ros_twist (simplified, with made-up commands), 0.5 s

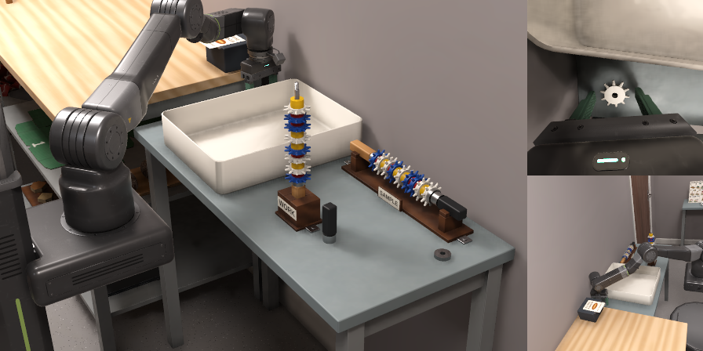R 699 414 18, 0 0 -100, -98 -19 0, 72. Base. Camera -380 -1478 979, 43 76 -49, 86 -51 -4

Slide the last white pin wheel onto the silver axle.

twist: {linear: {x: -0.001, y: 0.001, z: -0.008}, angular: {x: 0.00, y: 0.00, z: -0.01}}
gripper: {position: 0.072}
cmd_vel: {linear: {x: 0.000, y: 0.000}, angular: {z: 0.000}}
